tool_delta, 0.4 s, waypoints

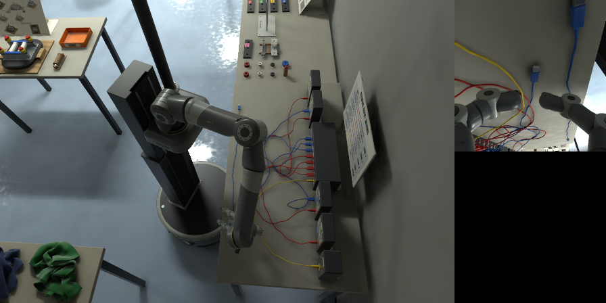R -34 1430 455, 6 89 45, -93 -11 35, 21, tips 0 -23 158, 30 125 157, 0 21 160, -30 125 157. Base. Camera 1507, -7 86 51, 100 8 0

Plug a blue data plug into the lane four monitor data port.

R498518525495502492499t500500500i500500500m500500500r500500500 B500500500
